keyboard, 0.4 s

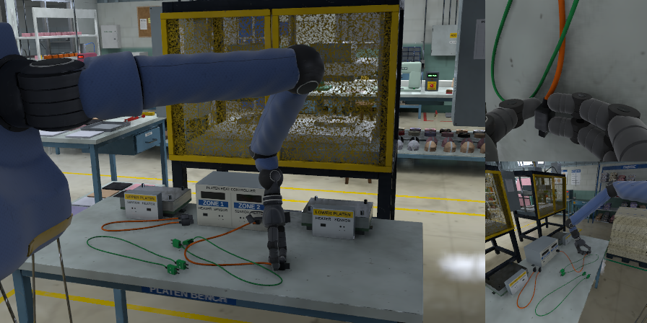R 87 694 1479, 4 90 -44, 17 43 89, 10, tips 0 -43 174, 15 -11 158, -15 -10 160. Base. Camera 700, -1 24 97, 100 3 0

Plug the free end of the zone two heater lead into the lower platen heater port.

> d1 r23 x10 index 0 -2 0 middle 0 3 1
